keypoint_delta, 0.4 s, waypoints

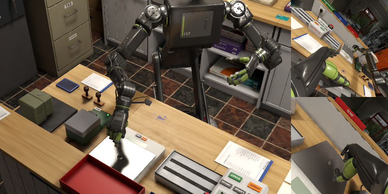R -101 1215 1128, -6 98 -19, -26 -20 -94, 33, tips 15 14 109, 15 80 110, 6 44 74, -10 40 66, -21 40 59. L 377 1044 1415, -95 28 11, 5 -21 98, 96, tips 15 12 123, 21 -106 124, 4 -106 125, -13 -107 122, -28 -104 102. Camera 1327, 0 65 76, 100 0 0

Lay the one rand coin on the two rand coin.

R522474590481491437485464446t500500500i500500500m500500500r500500500l501500499 L500500500500500500500500500
